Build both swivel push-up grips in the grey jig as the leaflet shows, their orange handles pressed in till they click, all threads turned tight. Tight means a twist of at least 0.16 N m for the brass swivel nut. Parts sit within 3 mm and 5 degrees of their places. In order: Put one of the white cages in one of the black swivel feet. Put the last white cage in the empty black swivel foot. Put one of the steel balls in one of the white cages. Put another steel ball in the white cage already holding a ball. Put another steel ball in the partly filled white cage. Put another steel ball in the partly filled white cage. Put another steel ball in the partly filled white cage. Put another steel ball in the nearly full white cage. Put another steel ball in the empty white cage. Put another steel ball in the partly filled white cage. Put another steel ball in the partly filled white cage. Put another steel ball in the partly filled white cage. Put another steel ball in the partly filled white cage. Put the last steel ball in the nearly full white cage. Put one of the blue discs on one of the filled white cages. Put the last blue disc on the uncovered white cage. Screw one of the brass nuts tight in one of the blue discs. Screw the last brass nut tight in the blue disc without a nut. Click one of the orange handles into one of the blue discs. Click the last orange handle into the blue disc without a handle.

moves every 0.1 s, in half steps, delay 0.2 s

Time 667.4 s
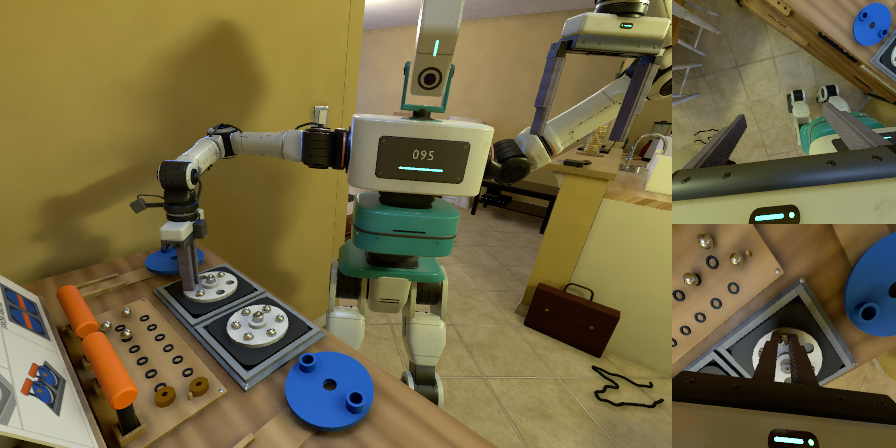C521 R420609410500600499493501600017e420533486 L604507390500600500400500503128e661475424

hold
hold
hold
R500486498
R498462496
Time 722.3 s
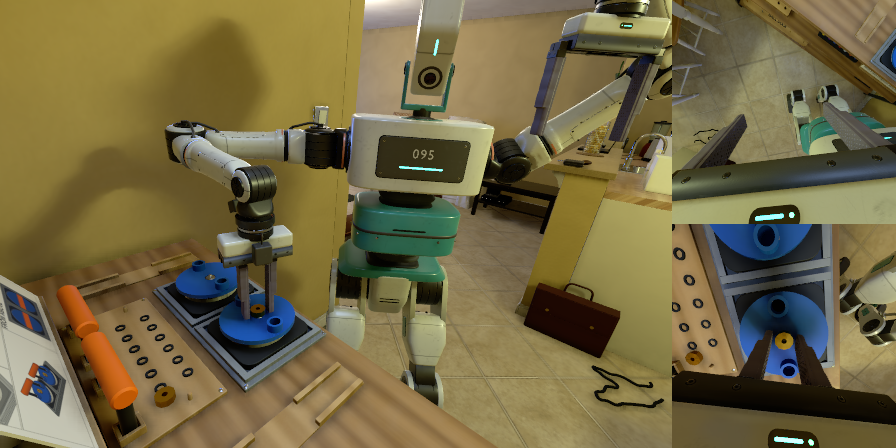C521 R467603382500600500579500561038e415529436 L604507390500600500400500503128e661475424

R500498500500388498500
R500500500500386500500
R500500500500386500500
R500500500500386500500
R500500500500388500500
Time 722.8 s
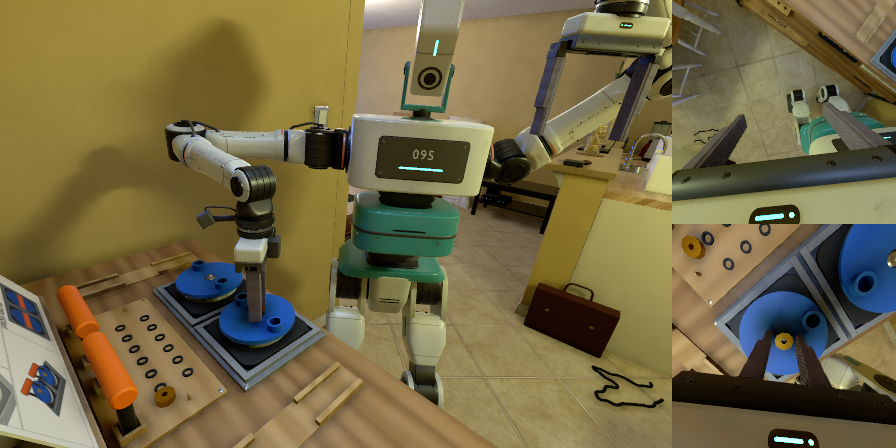C521 R467602382500600500484500599038e415528436 L604507390500600500400500503128e661475424

R500500500500388500500e500494500 Le500502500
R500500500500412500482
R500500500500458500500
R500500500500490500500
hold
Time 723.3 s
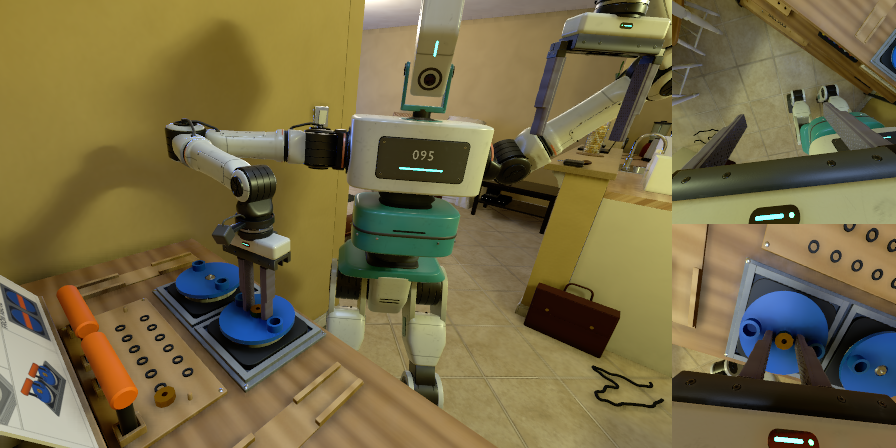C521 R467602382500600500412500547038e415528436 L605507390500600500400500503128e661475424

hold
hold
R500500500500526500500
R500500500500570500490
R500500500500602500500
R500500500500612500500
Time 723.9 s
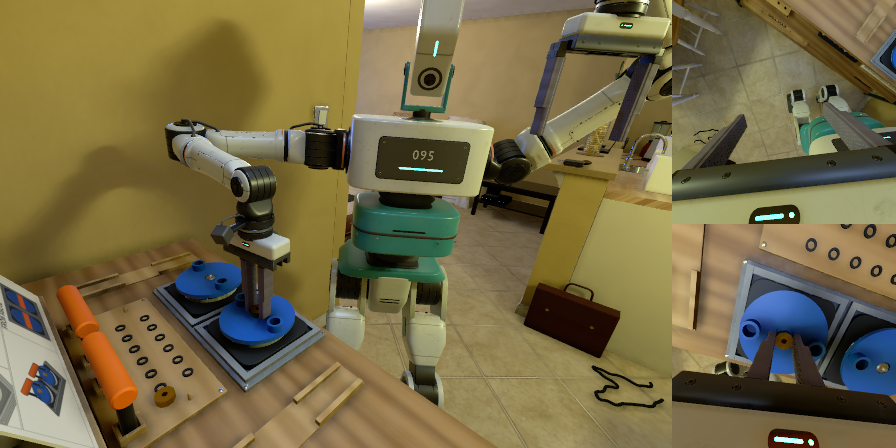C521 R467603382500600500419500559027e415528436 L604507390500600500400500503128e661475424

R500500500500614500500
R500500500500614500500
R500500500500614500500e500494498 Le500502500
R500500500500612500500
R500500500500612500500
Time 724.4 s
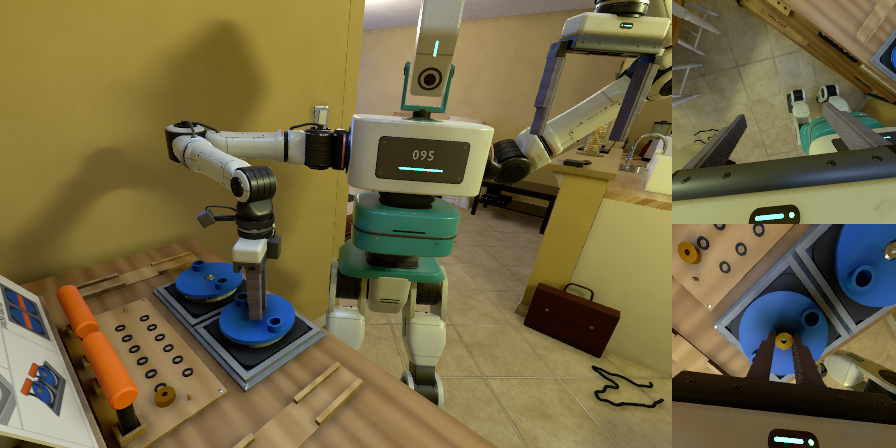C521 R467603382500600500511500599027e415529436 L604507390500600500400500503128e661475424

R500500500500614500500
R500500500500614500500
R500500500500614500500
R500500500500614500500
R500500500500612500500e498496498
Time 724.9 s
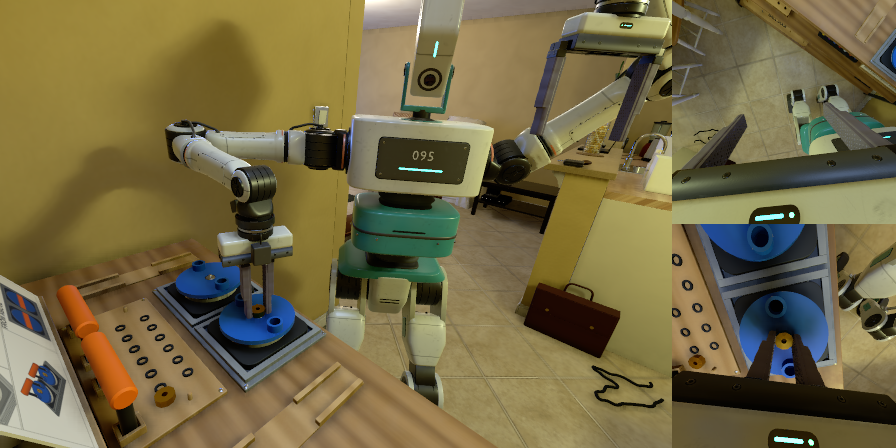C521 R467603382500600500593500538027e415529436 L604507390500600500400500503128e661475424

R500500500500612500500
R500500500500614500500
R500500500500614500500
R500500500500614500500
R500500500500614500500
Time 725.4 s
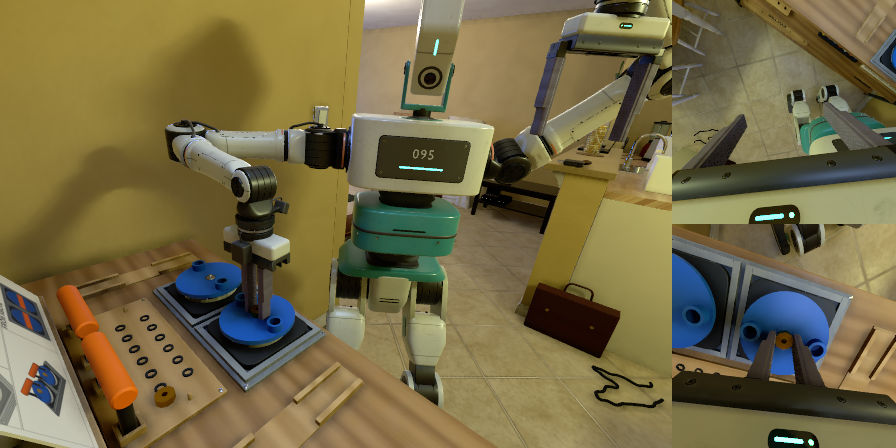C521 R467603382500600500577500437027e415529436 L604507390500600500400500503128e662475424

R500500500500612500500e500494500 Le500502500
R500500500500612500500
R500500500500614500500
R500500500500588500500
R500500500500542500500
